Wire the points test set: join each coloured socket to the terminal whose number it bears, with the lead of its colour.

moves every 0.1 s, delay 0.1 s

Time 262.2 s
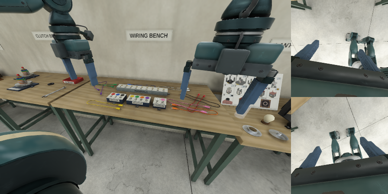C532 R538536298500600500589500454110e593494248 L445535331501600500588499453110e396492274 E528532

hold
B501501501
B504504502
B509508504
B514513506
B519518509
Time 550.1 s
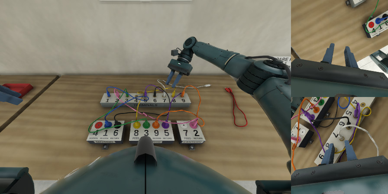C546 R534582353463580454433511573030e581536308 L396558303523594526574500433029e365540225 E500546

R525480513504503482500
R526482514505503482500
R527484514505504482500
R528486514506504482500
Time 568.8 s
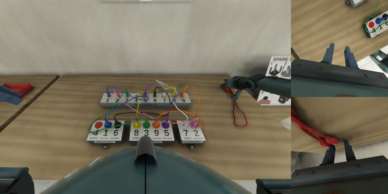C546 R635608379516571569403500522035e625540271 L396558303523594526574500433029e365540225 E500546

R505500498
R505500498
hold
hold
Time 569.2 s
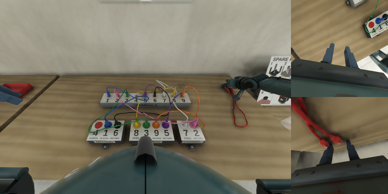C546 R637608378516570569403500522037e626540270 L396558303523594526574500433029e365540225 E500546

hold
hold
hold
hold
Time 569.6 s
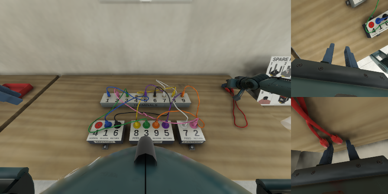C546 R637608378516570569403500522037e626540270 L396558303523594526574500433029e365540225 E500546

R497500499500500500487
R495500498
R496500492
R497500487
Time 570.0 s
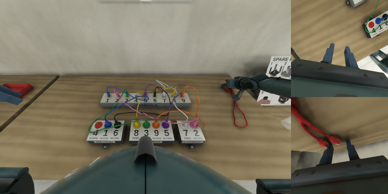C546 R635608377516570569403500522035e627540269 L396558303523594526574500433029e365540225 E500546

R498500483
R499500484
R500501490
hold
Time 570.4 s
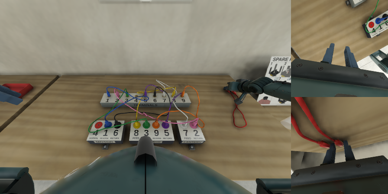C546 R635608371516570569403500522024e629540264 L396558303523594526574500433029e365540225 E500546

hold
R500500500
hold
R499500499
R498500498
R498501499
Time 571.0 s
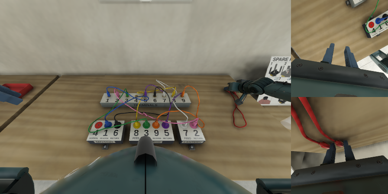C546 R635608370516570569403500522024e629540262 L396558303523594526574500433029e365540225 E500546

hold
hold
R499501500500500500476
hold
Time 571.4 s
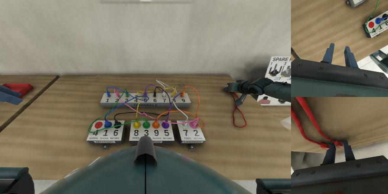C546 R635608370516570569403500523024e629540262 L396558303523594526574500433029e365540225 E500546

hold
hold
hold
hold
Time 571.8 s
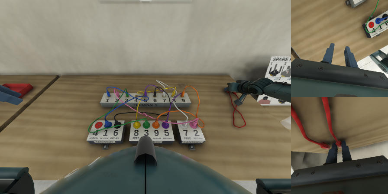C546 R634608370516570569403500523014e629540262 L396558303523594526574500433029e365540225 E500546

R498490501
R495477501499500501500
R492460502497501503500
R489450502494501506500
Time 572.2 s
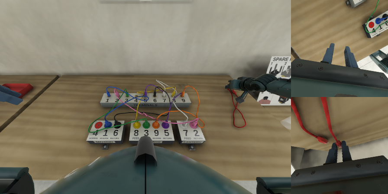C546 R632599370515572568403499523014e630538261 L396558303523594526574500433029e365540225 E500546

R484447504492501509500e497483506
R479449505490501510500e493480515
R471453506489501510500
R463457506489502510500
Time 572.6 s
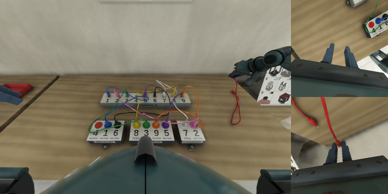C546 R624577372506582557404489526014e627530266 L396558303523594526574500433029e365540225 E500546

R456465507488502511500
R451473508488502511500
R447480508488502510500e476482532
R444485506488503509500
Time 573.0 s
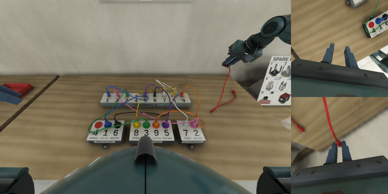C546 R604565375494590542407479532014e619523278 L396558303523594526574500433029e365540225 E500546

R443489505487503509500
R442493505487503509500
R442496503487503509500e468492529
R441497501487503509500e466493528
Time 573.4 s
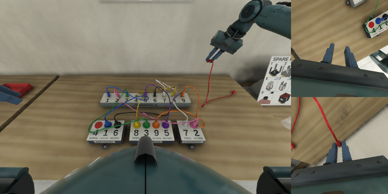C546 R582562377486595527412475539014e610520288 L396558303523594526574500433029e365540225 E500546

R441497500487503509500e465496525
R441499498487503508500e464500525
R442499496486503507500e462501522
R442498493486503507500e461501520
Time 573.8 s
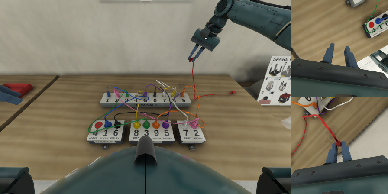C546 R555561376474596507417474550014e591518301 L396558303523594526574500433029e365540225 E500546

R442497491486503507500e461502517
R442496489486503507500e461503515
R443496485485503507500e462504513
R443497482485503506500e464505510
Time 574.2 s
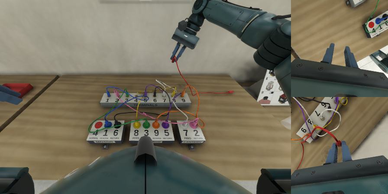C546 R530559371465593489422478559014e575520307 L396558303523594526574500433029e365540225 E500546

R444499479485503506500e468505507
R446502477485502506500
R449507475485502505500
R451514473485502505500
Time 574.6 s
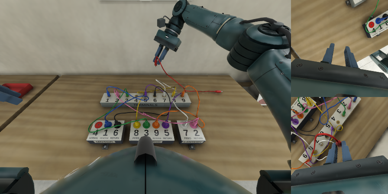C546 R507560362457585471426485566014e562523310 L396558303523594526574500433029e365540225 E500546

R455523472485502504500
R461531473485502504500
R469539476486502504500e494528503
R477544480488502503500e494528503
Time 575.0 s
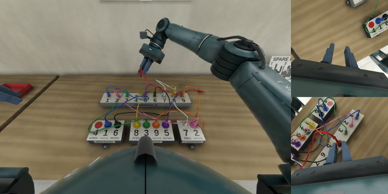C546 R491573350451575455429496570014e558533312 L396558303523594526574500433029e365540225 E500546

R486540487492501502500e496523501
R493531493
R498517498500500500500
hold
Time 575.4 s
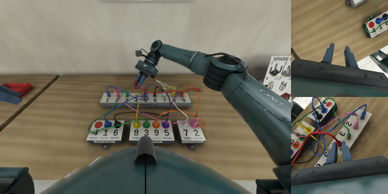C546 R486585346450570450429500571014e557540312 L396558303523594526574500433029e365540225 E500546

hold
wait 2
R501508499
R501515498
R501516498
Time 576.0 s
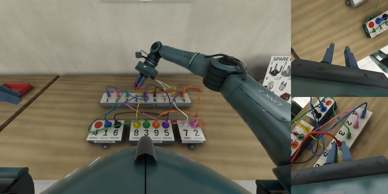C546 R487588346450571450429500571014e557542312 L396558303523594526574500433029e365540225 E500546

R500511499
R500505500
hold
hold
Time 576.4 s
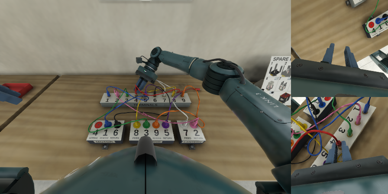C546 R487591346450571450429500571014e557544312 L396558303523594526574500433029e365540225 E500546

hold
R499501500
R499503500
R500505500
R500506500
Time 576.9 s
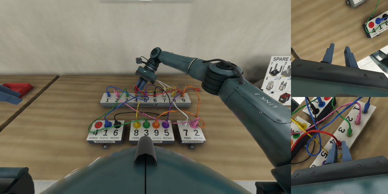C546 R487592346450571450429500571014e557544312 L396558303523594526574500433029e365540225 E500546

R500508500
R500509500
R500508499
R500506499500500499500
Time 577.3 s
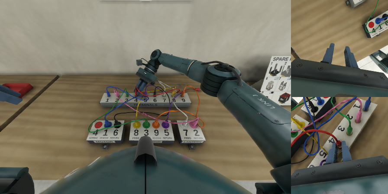C546 R487595346449570450429499571014e556546312 L396558303523594526574500433029e365540225 E500546

hold
hold
R500508500
R500511500
R500514500
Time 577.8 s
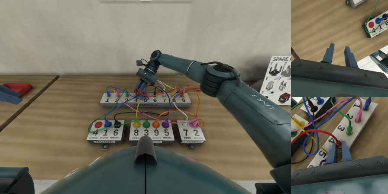C546 R487595346449570450429499571014e556546312 L396558303523594526574500433029e365540225 E500546

R500516500
R500515500
R500512500
hold
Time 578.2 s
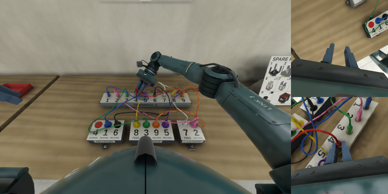C546 R487596346449570450429499571014e555547312 L396558303523594526574500433029e365540225 E500546

hold
R500505499
R500500499
R500498499
hold
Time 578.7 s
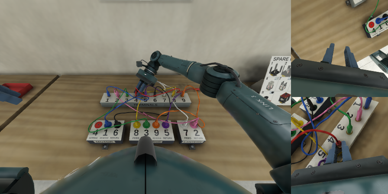C546 R487596346450571450429500571014e556546311 L396558303523594526574500433029e365540225 E500546

hold
hold
R500498500500500500516
hold
hold
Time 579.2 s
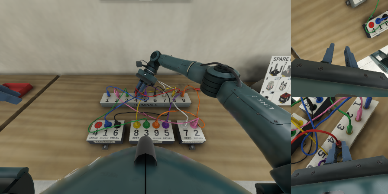C546 R487596346450571451429500571015e557546311 L396558303523594526574500433029e365540225 E500546

hold
R501500500
R505491503
R510481507500500499500e499487502
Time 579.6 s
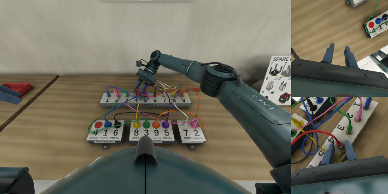C546 R487595346450571451429500571030e557546311 L396558303523594526574500433029e365540225 E500546

R517473511500501493500e495478502
R522469512501502487500e492472502
R526470513502503483500
R528473512503503481500
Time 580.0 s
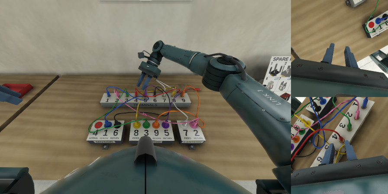C546 R495584351458577452431508572030e555535312 L396558303523594526574500433029e365540225 E500546

R530478511503503481500
R532480511504503481500
R535482511504504482500
R535484510505504482500
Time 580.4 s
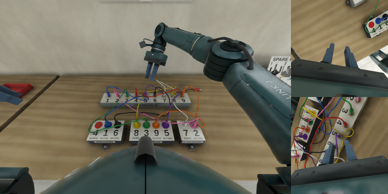C546 R508575356479588458439522576030e552527311 L396558303523594526574500433029e365540225 E500546

R536487510505504482500
R537490510506504482500
R538492509506505482500e509486496
R539494509507505482500e511484496
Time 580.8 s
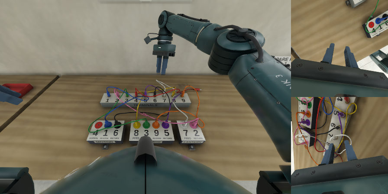C546 R523569360501594466451530582030e554521310 L396558303523594526574500433029e365540225 E500546

R539496508508505483500
R539498508508505483500
R540501508509505483500
R539504508509504483500
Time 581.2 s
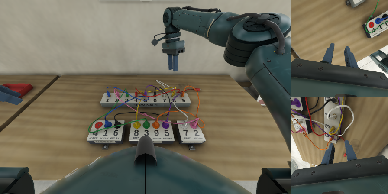C546 R540568364523594476465531589030e561516308 L396558303523594526574500433029e365540225 E500546

R539507507510504484500
R538509506510505484500e517492495
R537512506511505485500e515493496
R535516506511504485500e514497496
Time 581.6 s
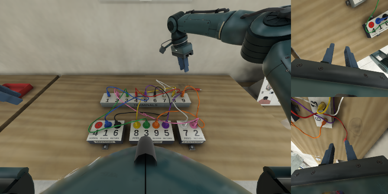C546 R556571367543589488477524594030e568513307 L396558303523594526574500433029e365540225 E500546

R533521505512503485500e515502498
R530525504512503485500e515510500
R524531503513503486500e512516503
R518533503512503487500e508521504
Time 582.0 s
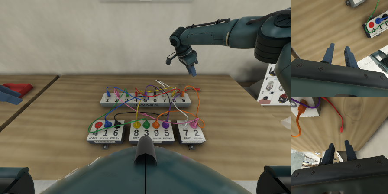C546 R569580369561579500486511598030e574517307 L396558303523594526574500433029e365540225 E500546

R511531502509502490500e504521504
R505525501506501495500e503519504
R502514500503501498500
R501505500
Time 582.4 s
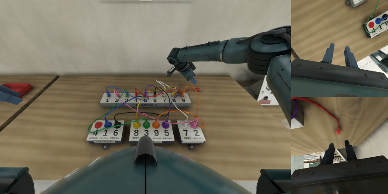C546 R573591369570571508488500599030e576523308 L396558303523594526574500433029e365540225 E500546

hold
hold
R511510501499506500500
R522520502499512500500
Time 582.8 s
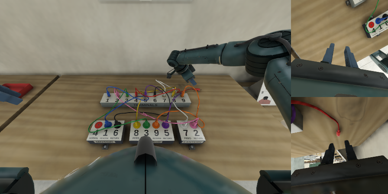C546 R574592369571570508490500599030e575526309 L396558303523594526574500433029e365540225 E500546

R528527502499515500500
R526525502500514501500
R517521501e499524501 Le501500500
R508516501501503500500e501517501
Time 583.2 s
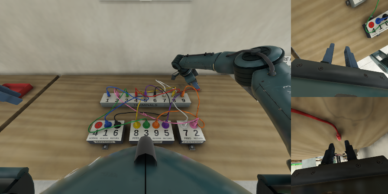C546 R585603370570571492510501599030e574537310 L396558303523594526574500433029e365540225 E500546

R503512500
R501509500
hold
hold
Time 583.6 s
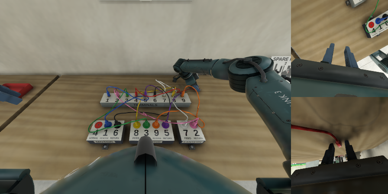C546 R586607370570571492511500599030e574540310 L396558303523594526574500433029e365540225 E500546

hold
R499502500
R499501500500500500470
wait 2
R500501502500499501500
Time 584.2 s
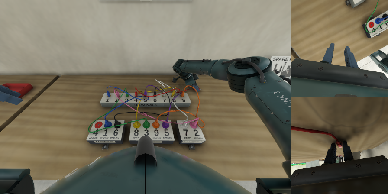C546 R586607370571570492511500599014e574540310 L396558303523594526574500433029e365540225 E500546

R500501501
hold
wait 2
R500490500
R500476499
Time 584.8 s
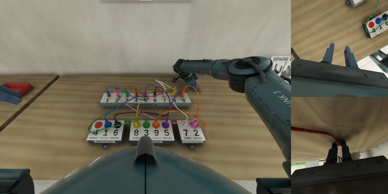C546 R586607370570571492511500599014e574539310 L396558303523594526574500433029e365540225 E500546

R499458498
R498447497
R496442496e506465494
R494443494499500500500e503466494
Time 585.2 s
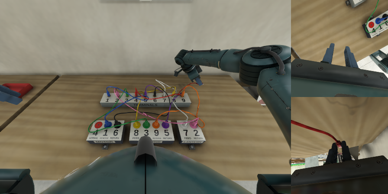C546 R585592370570571493510500599014e578530308 L396558303523594526574500433029e365540225 E500546

R491444492494499503500e500471493
R487447489490497507500e497474495
R479451485487495510500
R471455480486495512500e491476495
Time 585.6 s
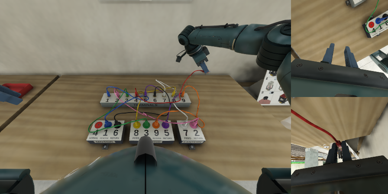C546 R580566366566574488507510599014e578515305 L396558303523594526574500433029e365540225 E500546

R462464476486495513500e486473493
R456473473486494513500e482469491
R451482470487494513500e481472491
R449489469487494514500e482477492
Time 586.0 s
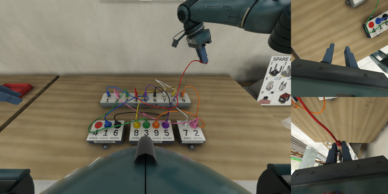C546 R564552355553582477495530595014e571503302 L396558303523594526574500433029e365540225 E500546

R448495469488494514500e484485494
R447497470488493515500e487491496
R446500471489493516500e489497500
R445501472489493516500e490501502
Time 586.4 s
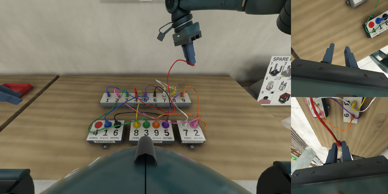C546 R542549342538586466478544587014e565498300 L396558303523594526574500433029e365540225 E500546

R445502473490494516500e489504504
R445503473490494516500e488506505
R445503475491493517500e486507505
R447502478493493516500e485508505
